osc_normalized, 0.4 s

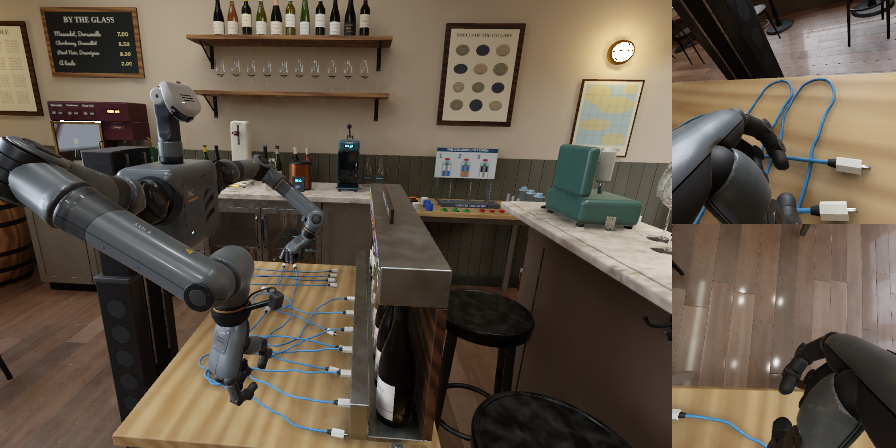R 425 -460 179, 34 50 -80, -41 -69 -60, 11, tips 17 27 107, 26 66 109, 6 43 75, -13 41 67. L 321 403 46, -7 23 -97, 73 67 10, 11, tips 18 -27 108, 26 -66 109, 6 -43 75, -13 -40 67. Base. Camera 601 -997 636, -7 96 -28, 100 8 2

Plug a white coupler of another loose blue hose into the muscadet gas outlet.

[0.000, 0.000, 0.000, 0.000, 0.000, 0.000, 0.76, 0.000, 0.000, 0.000, 0.000, 0.000, 0.000, 0.000, 0.000, 0.000, 0.000, 0.000, 0.000, 0.004, 0.035, -0.135, -0.006, 0.013, -0.040, 0.77, 0.000, 0.000, 0.000, 0.000, 0.000, 0.000, 0.000, 0.000, 0.000, 0.000, 0.000, 0.000, 0.000, 0.000, 0.000]
